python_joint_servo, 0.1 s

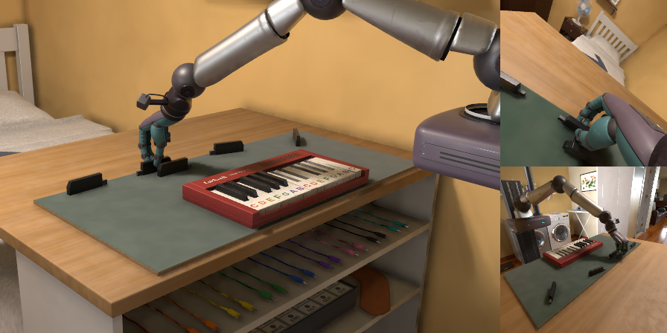R joints -26 73 -5 51 -28 25 51, 747 270 39, 0 1 -100, 100 -3 0, 9, tips 15 35 124, 24 59 126, 6 59 126, -10 40 66, -21 39 60. Torso joints 727. Base. Camera -355 1107 496, 65 -69 -32, -72 -69 3
arm.servo_j([-0.460, 1.279, -0.087, 0.888, -0.494, 0.434, 0.887])
arm.gripper.move(0.009)
arm.move_thumb(0.015, 0.035, 0.124)
arm.move_index(0.024, 0.059, 0.126)
arm.move_middle(0.006, 0.059, 0.126)
arm.move_ring(-0.010, 0.040, 0.066)
arm.move_little(-0.021, 0.039, 0.060)
torso.move(0.727)
base.move(0.000, 0.000, 0.000)

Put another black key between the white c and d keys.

arm.gripper.move(0.000)
arm.move_thumb(0.015, 0.036, 0.124)
arm.move_index(0.024, 0.055, 0.126)
arm.move_middle(0.006, 0.055, 0.125)
